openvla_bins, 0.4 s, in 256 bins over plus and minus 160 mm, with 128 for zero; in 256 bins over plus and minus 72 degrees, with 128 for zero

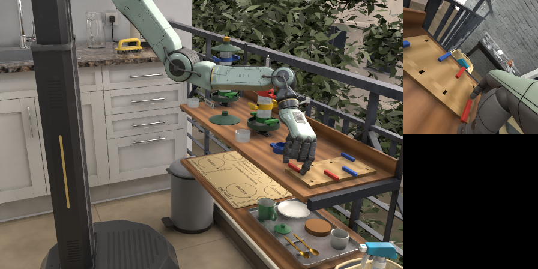R 285 89 1280, -17 94 28, 40 33 -85, 43, tips 19 13 149, 19 99 150, 8 53 90, -13 48 80. Base. Camera 570, 1 -93 -36

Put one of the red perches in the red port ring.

128 128 128 128 128 128 71 128 133 128 128 120 128 128 128 128 128 128 128 128 128 128
